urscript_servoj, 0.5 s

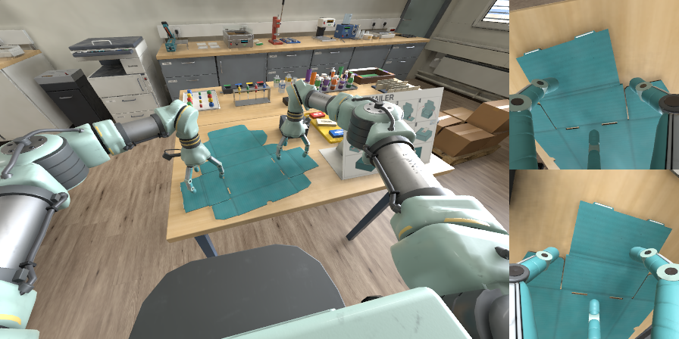R joints 91 25 -102 46 -113 106 -11, 637 -276 34, -9 1 -100, -99 4 9, 110, tips 0 -63 147, 55 31 147, -55 31 147. L joints 90 21 -95 78 -117 104 52, 554 89 34, -8 -4 -100, 88 46 -9, 110, tips 0 63 147, 55 -32 147, -55 -32 147. Torso joints 325. Base. Head -11 46. Camera 107 -16 511, 68 -13 -72, -19 -98 0
servoj([1.5969, 0.4415, -1.7731, 0.8090, -1.9700, 1.8496, -0.1886]) # right
rq_move(58) # right
set_thumb([0.000, -0.063, 0.147]) # right
set_index([0.055, 0.031, 0.147]) # right
set_middle([-0.055, 0.031, 0.147]) # right
servoj([1.5632, 0.3584, -1.6495, 1.3620, -2.0396, 1.8068, 0.9099]) # left
rq_move(57) # left
set_thumb([0.000, 0.063, 0.147]) # left
set_index([0.055, -0.032, 0.147]) # left
set_middle([-0.055, -0.032, 0.147]) # left
set_torso([0.325])
set_base([0.000, 0.000, 0.0000])
set_head([-0.1950, 0.7988])

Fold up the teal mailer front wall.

servoj([1.6015, 0.4522, -1.7723, 0.8346, -1.9717, 1.8509, -0.1746]) # right
set_index([0.055, 0.031, 0.146]) # right
set_middle([-0.055, 0.031, 0.146]) # right
servoj([1.5661, 0.3595, -1.6489, 1.3659, -2.0385, 1.8091, 0.9110]) # left
rq_move(58) # left
set_index([0.055, -0.031, 0.146]) # left
set_middle([-0.055, -0.031, 0.146]) # left
set_base([0.000, 0.000, 0.0003])
